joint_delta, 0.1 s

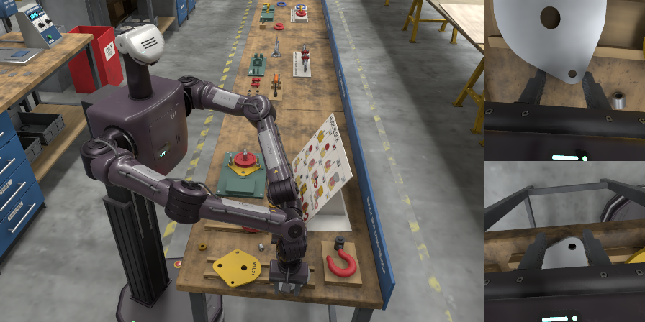R joints 88 9 -118 46 -67 19 21, 619 -129 887, -1 3 -100, -94 -35 0, 50. L joints 94 -3 -128 58 -56 22 87, 571 3 886, 1 -3 -100, -94 -34 0, 50. Torso joints 788. Base. Camera 820 -821 1920, -36 71 -60, 89 45 -1

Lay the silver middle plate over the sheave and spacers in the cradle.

R498496502502501496506499 L479493529468472484472500 T502 B500500500
